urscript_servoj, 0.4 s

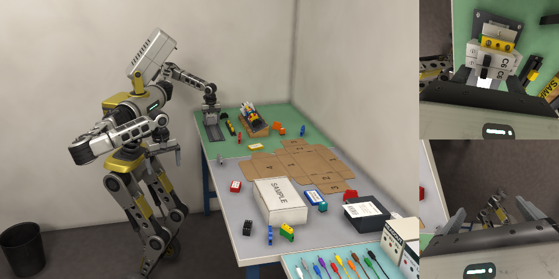R joints 108 79 -90 130 -76 101 -86, 311 -301 175, 0 0 -100, -67 -74 0, 110. L joints 74 117 -93 123 86 -72 -54, 211 488 32, 0 1 -100, 87 50 0, 69. Torso joints 397. Base. Camera 951 -1392 896, -34 83 -44, 93 36 -4
servoj([1.8801, 1.3824, -1.5707, 2.2644, -1.3293, 1.7636, -1.4961]) # right
rq_move(0) # right
servoj([1.2932, 2.0412, -1.6202, 2.1454, 1.5049, -1.2550, -0.9391]) # left
rq_move(96) # left
set_torso([0.397])
set_base([0.000, 0.000, 0.0000])

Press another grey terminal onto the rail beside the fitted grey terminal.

servoj([1.8786, 1.3840, -1.5717, 2.2655, -1.3310, 1.7620, -1.4970]) # right
servoj([1.2946, 2.0510, -1.5816, 2.1555, 1.5226, -1.2952, -0.9417]) # left
set_base([0.000, 0.000, 0.0003])
